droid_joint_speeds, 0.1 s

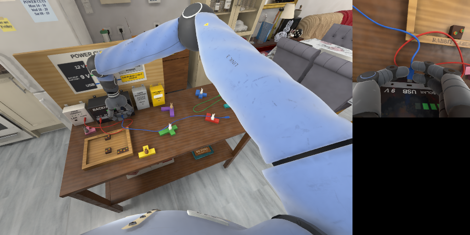R joints 101 -16 -113 77 -64 18 69, 674 358 52, -4 3 -100, -43 90 4, 6, tips 0 -16 159, 15 9 160, -15 14 160. Torso joints 669. Base. Head 2 48. Camera 135 2 682, 66 2 -75, 3 -100 0

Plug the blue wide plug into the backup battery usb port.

[-0.01, -0.05, -0.03, -0.16, -0.06, 0.14, -0.09, 1.00, 0.000, 0.000, 0.000, 0.000, 0.000, 0.000, 0.000, 0.000, 0.000, 0.000, 0.000, 0.000, 0.00, 0.00, 0.00]
